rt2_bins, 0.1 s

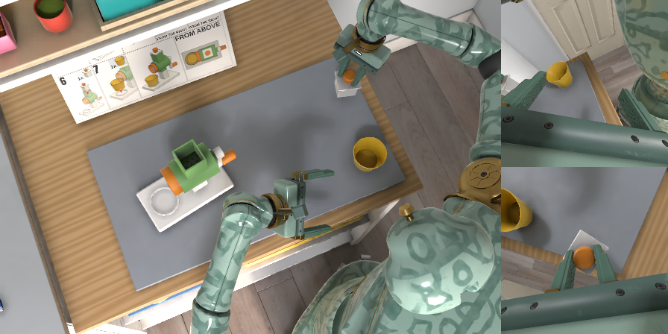R 451 -363 981, 0 26 -97, 100 0 0, 28. L 322 -80 1015, -51 -71 -48, -51 70 -50, 110. Base. Camera 259 266 2292, 18 -23 -96, -79 -61 0

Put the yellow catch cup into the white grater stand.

0 128 128 128 128 128 128 213 131 108 123 149 138 138 0 128 128 128
